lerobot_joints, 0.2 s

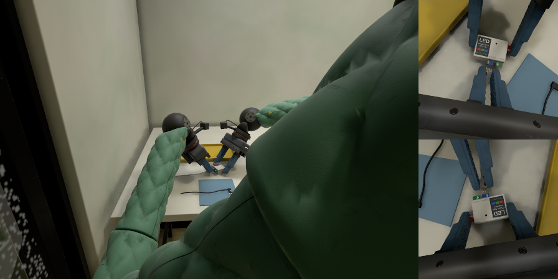R joints 77 13 -100 82 -72 48 -52, 739 243 800, -20 57 -79, 94 33 0, 56. L joints 16 34 -10 108 -116 92 -45, 722 297 807, 17 -52 -84, -95 -33 1, 9. Torso joints 681. Camera 24 421 1206, 91 -17 -38, -18 -98 1
{"right_j1.pos": 76.6, "right_j2.pos": 12.8, "right_j3.pos": -99.6, "right_j4.pos": 82.3, "right_j5.pos": -72.4, "right_j6.pos": 48.3, "right_j7.pos": -52.0, "right_grip.pos": 51, "left_j1.pos": 16.2, "left_j2.pos": 33.7, "left_j3.pos": -10.0, "left_j4.pos": 108.0, "left_j5.pos": -115.8, "left_j6.pos": 92.4, "left_j7.pos": -45.0, "left_grip.pos": 8, "t1.pos": 680.8}

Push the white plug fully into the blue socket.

{"right_j1.pos": 76.6, "right_j2.pos": 12.7, "right_j3.pos": -99.8, "right_j4.pos": 82.2, "right_j5.pos": -72.5, "right_j6.pos": 48.3, "right_j7.pos": -51.8, "right_grip.pos": 41, "left_j1.pos": 16.1, "left_j2.pos": 33.6, "left_j3.pos": -9.9, "left_j4.pos": 108.0, "left_j5.pos": -115.8, "left_j6.pos": 92.0, "left_j7.pos": -45.3, "left_grip.pos": 0, "t1.pos": 680.7}
